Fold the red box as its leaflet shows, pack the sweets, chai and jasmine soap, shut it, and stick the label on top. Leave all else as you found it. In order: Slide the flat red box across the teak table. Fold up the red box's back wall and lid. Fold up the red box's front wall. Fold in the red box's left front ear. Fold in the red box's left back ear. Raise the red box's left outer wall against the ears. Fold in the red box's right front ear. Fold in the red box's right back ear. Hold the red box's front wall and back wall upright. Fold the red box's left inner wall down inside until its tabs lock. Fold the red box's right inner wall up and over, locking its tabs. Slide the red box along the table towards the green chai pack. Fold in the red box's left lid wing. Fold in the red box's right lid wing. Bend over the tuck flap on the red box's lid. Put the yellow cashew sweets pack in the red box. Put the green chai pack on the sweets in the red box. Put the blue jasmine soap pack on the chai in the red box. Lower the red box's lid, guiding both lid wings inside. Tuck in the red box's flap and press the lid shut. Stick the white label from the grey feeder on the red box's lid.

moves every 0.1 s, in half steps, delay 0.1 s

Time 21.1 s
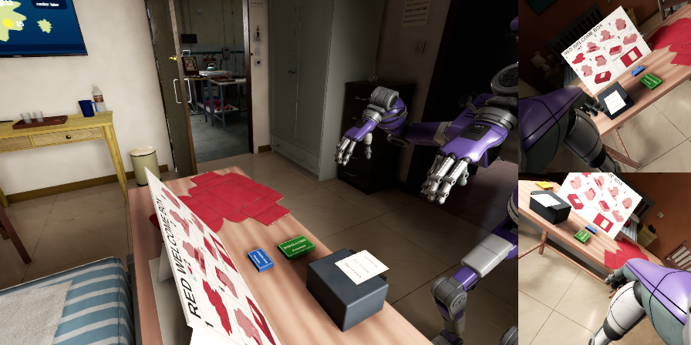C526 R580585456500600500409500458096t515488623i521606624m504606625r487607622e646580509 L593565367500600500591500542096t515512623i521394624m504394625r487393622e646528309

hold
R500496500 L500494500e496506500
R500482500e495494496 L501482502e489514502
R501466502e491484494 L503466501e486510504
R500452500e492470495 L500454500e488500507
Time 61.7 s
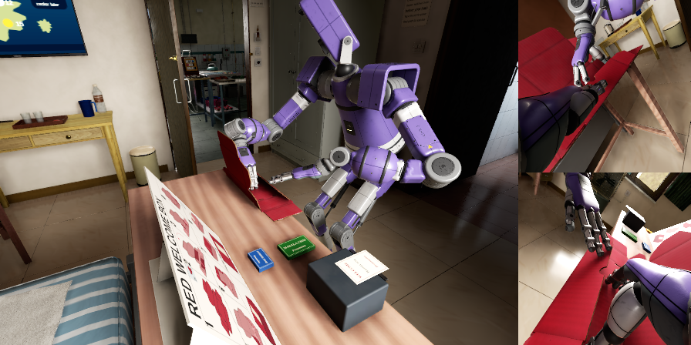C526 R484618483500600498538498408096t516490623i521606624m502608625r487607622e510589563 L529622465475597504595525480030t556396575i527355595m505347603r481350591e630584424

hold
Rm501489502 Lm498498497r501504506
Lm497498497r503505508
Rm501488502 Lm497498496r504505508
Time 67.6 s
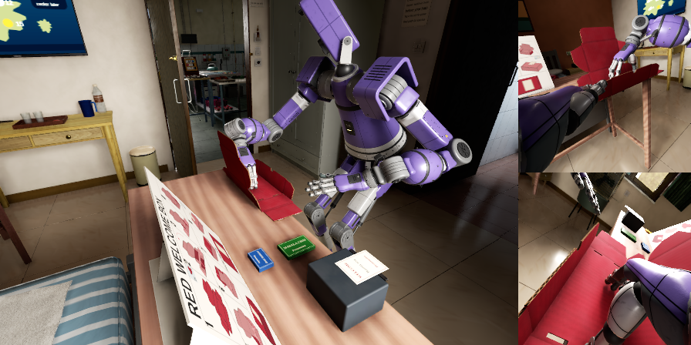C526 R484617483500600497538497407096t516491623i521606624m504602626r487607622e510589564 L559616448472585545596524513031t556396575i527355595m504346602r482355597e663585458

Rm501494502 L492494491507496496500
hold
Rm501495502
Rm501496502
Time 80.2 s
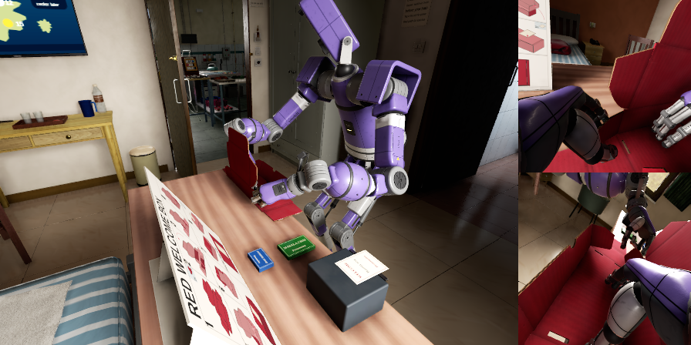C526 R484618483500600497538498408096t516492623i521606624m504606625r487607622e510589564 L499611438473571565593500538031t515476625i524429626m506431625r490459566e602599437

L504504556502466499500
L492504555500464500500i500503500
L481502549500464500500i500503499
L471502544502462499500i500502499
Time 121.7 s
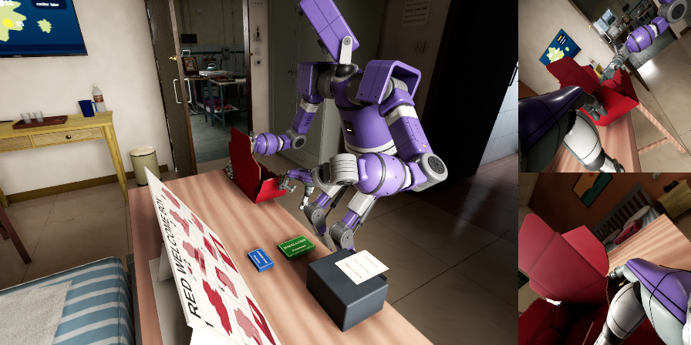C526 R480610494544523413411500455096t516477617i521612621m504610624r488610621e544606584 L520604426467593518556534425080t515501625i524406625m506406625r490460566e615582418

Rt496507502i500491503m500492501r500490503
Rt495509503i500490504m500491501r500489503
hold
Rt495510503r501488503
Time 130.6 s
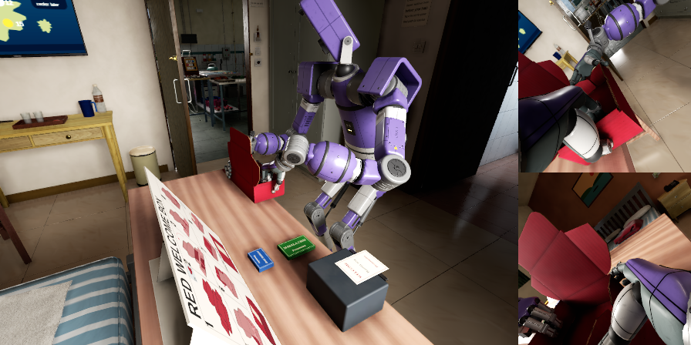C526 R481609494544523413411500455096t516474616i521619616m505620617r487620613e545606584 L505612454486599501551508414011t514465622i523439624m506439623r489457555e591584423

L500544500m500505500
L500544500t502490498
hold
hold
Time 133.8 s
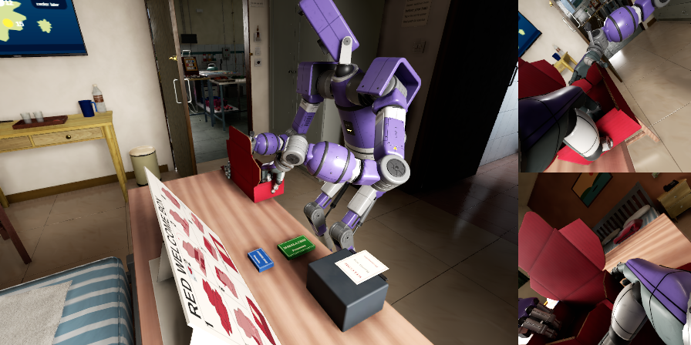C526 R480610494544523413411500455096t516474616i520619616m505620617r487620613e545606584 L505612454487599502550508414008t514463622i523440624m505441623r489457556e591584423

hold
Lt504472487i499512495m500516492
R500502500 L499500503499498498500t502490497i500504499m501506498
R499504498 L499498506498496497500t501500500i500499500m501499500
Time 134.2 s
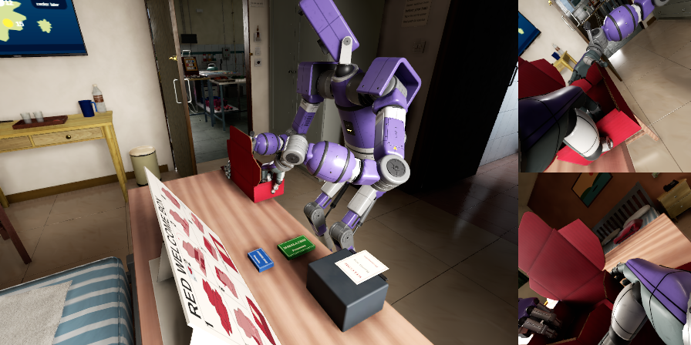C526 R480610494544523413411500455096t516474616i521620616m505620617r487620613e545606584 L505612454487599501550508414008t514464623i523441624m504441623r489457556e591584423

R499504498 L500498507t500500499i500498500m501498500
R499504498 L501498506497496499500t500499499
hold
hold
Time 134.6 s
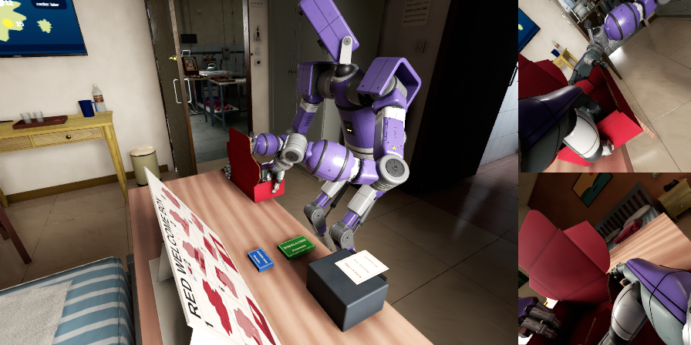C526 R480610494544523413411500455096t516474616i521618617m505620617r487620613e545606584 L505612455488599500552506415015t514468623i523438624m505438624r489457556e591584423

Rt499501500 Li499500500
Ri500500499 Lt501496499
Lt501496498i499500499
Lt501495498i500500499m499500500
Lt502501501i501499501m501497502r501503510
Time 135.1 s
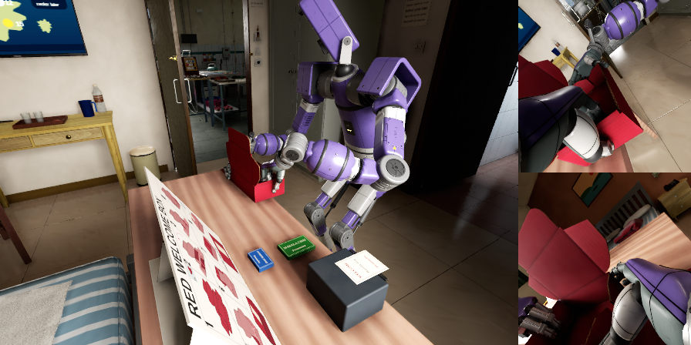C526 R480610494544523413411500455096t515475615i521618616m505620617r487620613e544606584 L505612455488599499553506415015t514468623i522438624m505438624r489457556e591584423

Lt501503502
Lt501503501i501500501m501498501
Ri500500501 Lt501494499m500503499
Lt502479493i499508497m500510496r500499499
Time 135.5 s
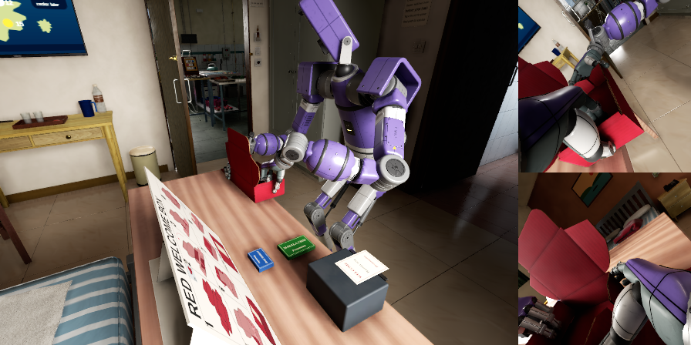C526 R480610494544523413411500455096t515475615i521619616m505620617r487620613e544606584 L505611455488599499553506415020t515471624i523436625m506435625r490460565e591584423

Lt504466484i498515494m499517492r500500497
Lt506460478i497519492m499519490r500500497
Lt505463480r500500497
R500500500i499498501 Lt505464480i498517493m499518491r500500497
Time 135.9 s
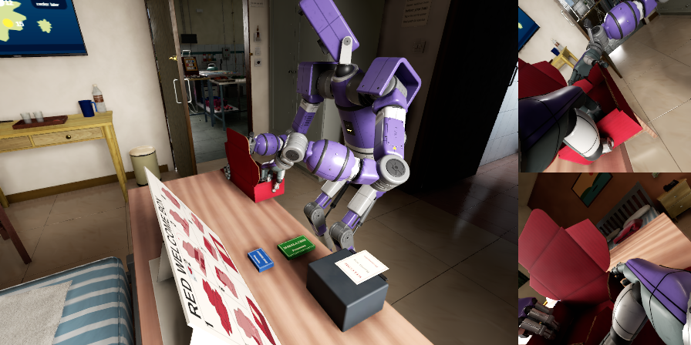C526 R480610494544523413411500455096t515475615i521620616m505620617r487620613e544606584 L506612455488599499553505415008t515463622i522441624m507440624r490459562e591584423

L500498500506500501500
Ri500497501 L501498497508500505500r500499497
L501500497509500506500t504465481m496518490
L502500499508500505500
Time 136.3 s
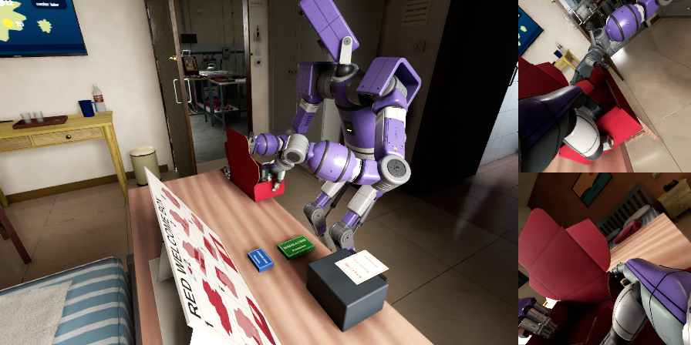C526 R480610494544523413411500455096t515474615i521619616m505620617r487620613e544606584 L505612455486599502553509415007t516462622i523440624m510440624r490459558e592584423

Lm494519489r499499498
Rt501501500i500498501 L500498500503500501500
hold
L500500500
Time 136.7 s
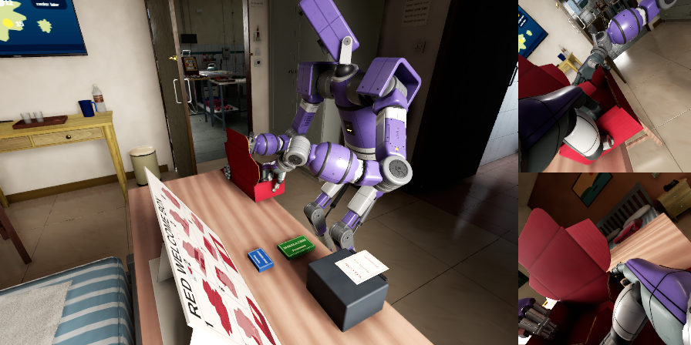C526 R480610494544523413411500455096t515475615i521619616m505620617r487620613e544606584 L506611455485599505553512416007t516462622i524440624m510440624r489457556e593585423

Rt500501501 Lt503468483i497516493m495519490
L499506503496498498500t503472486i497514494m495517491
Rt499501501 L499510506492496495500t503475488i498513495m497516492
Ri500497502 L497514507492496495500t504476489i499512495m500515492
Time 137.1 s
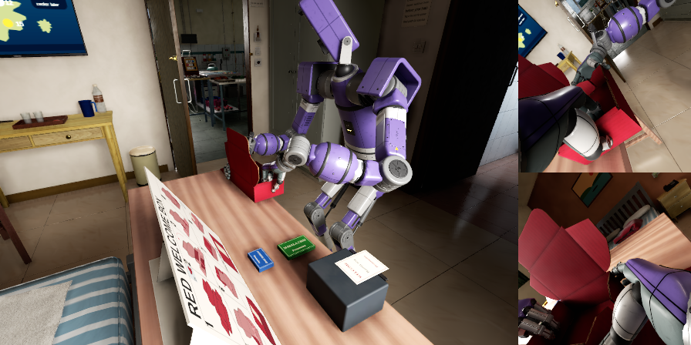C526 R480610494544523413411500455096t515475615i521619616m505620617r487620613e544606584 L506612455486599503553510416007t515462622i522440624m506440624r489457556e593585423

L498520504t504477490i499511496m499514493
L499524503t504478491i499510497m500513494
Rt501501500 L499528503t504477490i498509497m500511495
Rt502501500 L499532503
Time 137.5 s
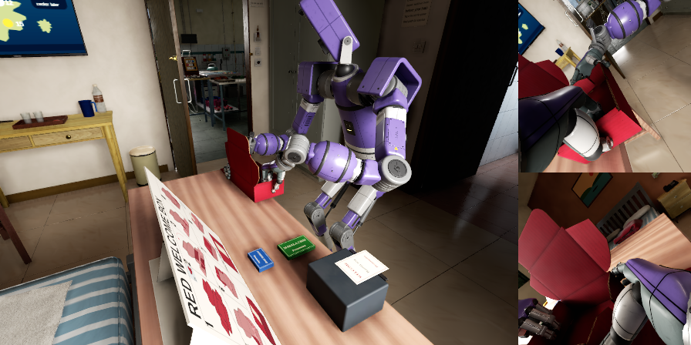C526 R480610494544523413411500455096t514475615i521620616m505620617r487620613e544606584 L505612455486599500554508416007t515463622i523441624m507440624r489457555e592585423

L499536503t503477491i499508497m499510496
Ri501496502 L499540503
Rt501501501 L499544503
R497502499i501495502 L497502499500500500500
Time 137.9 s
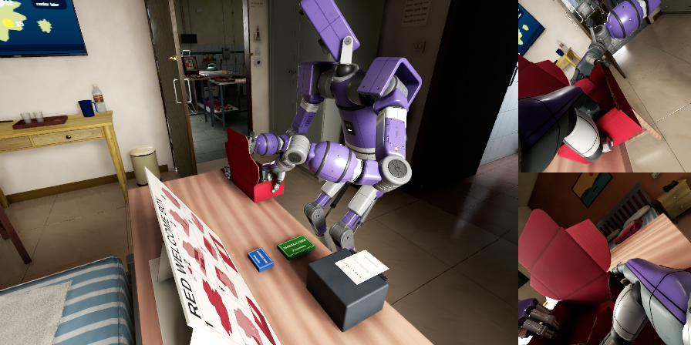C526 R480610494544523413411500455096t515475615i521620616m505620617r487620613e544606584 L505612455485599500554508416007t515463622i523442623m507441624r489457555e592585423

hold
R497502499500500500500
hold
Rt500502501
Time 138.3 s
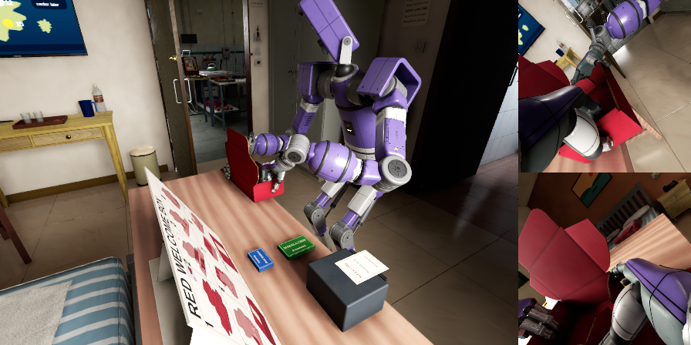C526 R480611494544523413411500455096t516474615i522618616m505620617r487620613e544607584 L505612455485599500554508416007t515463623i523441624m507440625r489457556e592585423

R499500498t499502501 L498504501
L500504500
L502502499
Ri500497502 L500502500499500498500t504472486i498513495m498515492
Ri499498502 L498506501493500493500t505465480i497517492m498519489
L497508502487502487500t506465480
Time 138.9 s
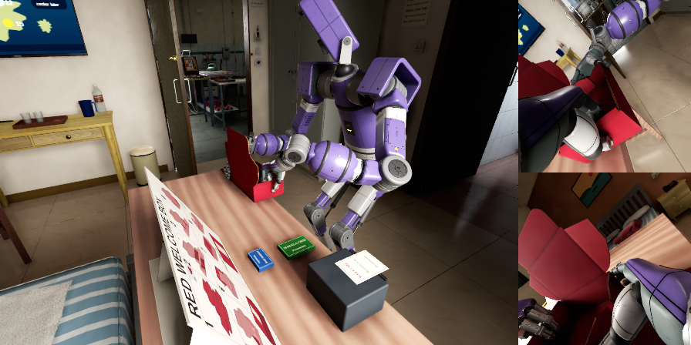C526 R480610494544522413411500455096t515474615i522618616m505620617r487620613e544606584 L505612455486599500554508416007t515462622i524441624m506440625r489457556e593585423

L496510505484502486500t506464479i497519492m499521489
L495510503485500488500m500520490
L498510501490500492500t506463479i497517493
Ri500496501 Lm498518491
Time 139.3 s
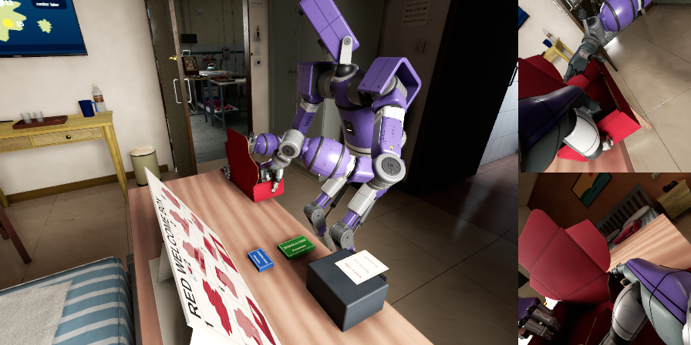C526 R480610494544523413411500455096t515475615i521619616m505620617r487620613e544606584 L505612455493599490554495416005t515462622i524443624m507442623r489457556e587583423

hold
hold
hold
L501514502498500497500
